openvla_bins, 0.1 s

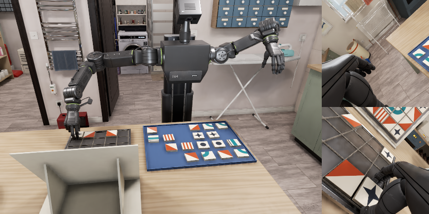R -404 131 1072, 0 90 44, 13 44 -89, 46, tips 13 10 105, 20 68 106, 6 68 105, -8 36 47, -18 36 42. L 503 -178 1030, 0 90 44, -13 -43 89, 81, tips 13 10 103, 18 -89 104, 3 -90 105, -11 -90 102, -24 -88 86. Base. Camera 1475, 0 -90 -44

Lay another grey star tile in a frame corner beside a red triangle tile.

128 128 128 128 128 128 97 129 122 129 128 130 129 128 130 129 128 128 128 128 128 128 128 128 128 128 128 128 255 128 128 128 128 128 128 128 128 128 128 128 128 128 128 128 128 128 128
